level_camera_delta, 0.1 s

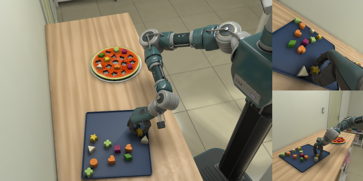R 12 1033 704, 0 100 -1, -100 0 9, 26, tips 15 26 124, 23 67 125, 7 67 125, -10 40 66, -21 39 59. Base. Camera 1067, 0 74 67, 100 0 0

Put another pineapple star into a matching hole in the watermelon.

R501501500500500500496t500503500i500497500m500496500r500500500l500500500
